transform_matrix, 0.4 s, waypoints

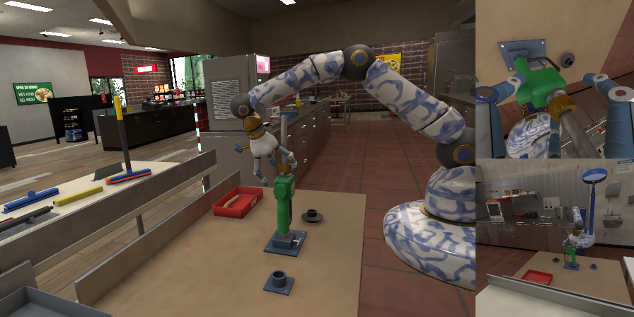R 543 -25 252, -25 -40 -88, -48 -74 47, 99, tips 0 -59 147, 51 29 147, -48 28 147. Base. Camera 280 871 527, 40 -89 -24, -92 -39 -8
matrix: 0.840 -0.479 -0.254 0.543 -0.542 -0.739 -0.400 -0.025 0.004 0.474 -0.881 0.252; gripper: 0.099; thumb: 0.000 -0.059 0.147; index: 0.051 0.029 0.147; middle: -0.048 0.028 0.147
base: 0.000 0.000 0.000

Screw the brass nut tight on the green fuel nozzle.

matrix: 0.839 -0.479 -0.258 0.536 -0.544 -0.740 -0.396 -0.041 -0.001 0.473 -0.881 0.251; gripper: 0.101; index: 0.051 0.030 0.147; middle: -0.051 0.029 0.147
